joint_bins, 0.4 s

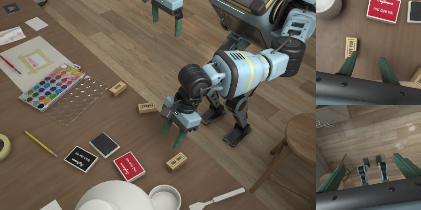R joints 152 17 -86 91 -67 100 -104, 497 -37 187, 0 0 -100, 0 -100 0, 110. L joints 138 28 -98 49 95 -76 14, 764 294 75, 31 -4 -95, -12 -99 0, 50. Torso joints 215. Camera 1155 692 820, -44 -52 -73, -76 65 0

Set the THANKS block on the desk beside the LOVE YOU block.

128 128 128 128 128 128 128 255 129 120 137 164 124 119 141 116 128
